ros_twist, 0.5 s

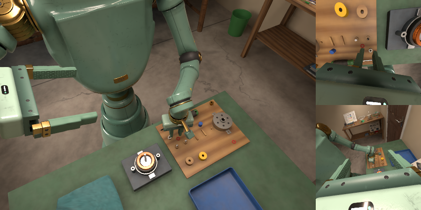R 415 -146 535, -3 91 -41, 100 2 -3, 110. L 397 114 96, 3 -1 -100, -31 -95 0, 25. Base. Camera 683 -125 820, -50 27 -82, 48 88 0

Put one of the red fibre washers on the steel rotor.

right_twist: {linear: {x: 0.000, y: 0.000, z: 0.000}, angular: {x: 0.00, y: 0.00, z: 0.00}}
right_gripper: {position: 0.110}
left_twist: {linear: {x: -0.010, y: 0.042, z: -0.074}, angular: {x: 0.01, y: 0.04, z: 0.02}}
left_gripper: {position: 0.025}
cmd_vel: {linear: {x: 0.000, y: 0.000}, angular: {z: 0.000}}
